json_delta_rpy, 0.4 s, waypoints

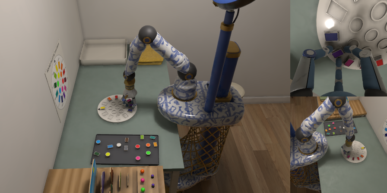R 400 -50 30, 0 1 -100, 57 -82 -1, 35, tips 0 -25 146, 20 12 147, -24 14 147. Base. Camera 347 1234 1262, -3 -74 -67, -100 4 0

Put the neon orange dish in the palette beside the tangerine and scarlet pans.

{"arm": {"position": {"x": 0.0, "y": 9.1, "z": 18.0}, "rotation": {"roll": 0.0, "pitch": 0.0, "yaw": 0.3}, "grip": 0.24, "thumb": {"thumb_x": 0.0, "thumb_y": -0.1, "thumb_z": 0.3}, "index": {"index_x": 0.4, "index_y": 0.1, "index_z": 0.0}, "middle": {"middle_x": 1.5, "middle_y": -1.1, "middle_z": -0.1}}, "base": {"forward": 0.0, "left": -0.1, "turn_left": 0.0}}
